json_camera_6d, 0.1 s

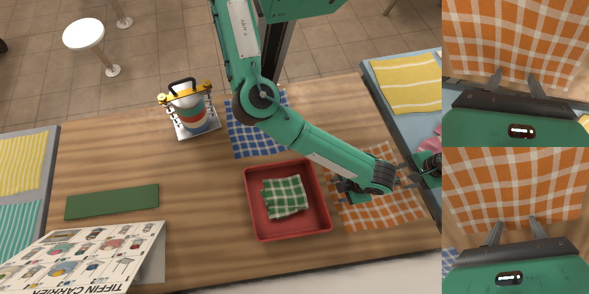R 416 151 712, 7 36 93, 19 91 -36, 60. L 646 106 713, 7 36 93, -18 -91 37, 58. Base. Camera 763, -6 -36 -93
{"right": {"position": [0.416, 0.151, 0.712], "rotation": [0.980, -0.201, 0.006, 0.190, 0.912, -0.363], "gripper": 0.060}, "left": {"position": [0.646, 0.106, 0.713], "rotation": [-0.980, 0.197, -0.005, -0.185, -0.911, 0.367], "gripper": 0.058}, "base": [0.000, 0.000, 0.000]}

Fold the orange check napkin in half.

{"right": {"position": [0.416, 0.152, 0.714], "rotation": [0.980, -0.201, 0.006, 0.190, 0.912, -0.363], "gripper": 0.060}, "left": {"position": [0.646, 0.107, 0.714], "rotation": [-0.980, 0.197, -0.005, -0.185, -0.911, 0.367], "gripper": 0.058}, "base": [0.000, 0.000, 0.000]}
